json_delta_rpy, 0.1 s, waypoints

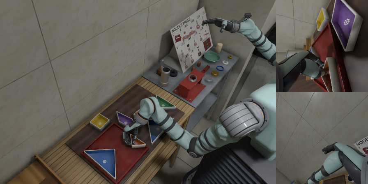R 492 -52 432, -20 98 6, 98 20 1, 81, tips 13 -10 103, 18 89 104, 3 90 105. L 353 494 53, -48 19 -85, -47 -88 7, 0, tips 13 -33 104, 18 -44 105, 3 -44 105. Base. Camera -125 819 1015, 55 -40 -73, -55 -83 4

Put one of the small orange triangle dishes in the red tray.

{"right": {"position": {"x": -0.4, "y": 0.7, "z": 0.1}, "rotation": {"roll": 0.0, "pitch": 0.0, "yaw": -0.1}}, "left": {"position": {"x": 0.7, "y": -1.3, "z": -6.7}, "rotation": {"roll": -0.1, "pitch": -0.1, "yaw": 0.0}, "thumb": {"thumb_x": 1.0, "thumb_y": -14.9, "thumb_z": -5.9}, "index": {"index_x": -1.1, "index_y": 10.2, "index_z": -4.1}, "middle": {"middle_x": 0.6, "middle_y": 3.8, "middle_z": -2.1}}, "base": {"forward": -0.3, "left": -0.1, "turn_left": 0.0}}
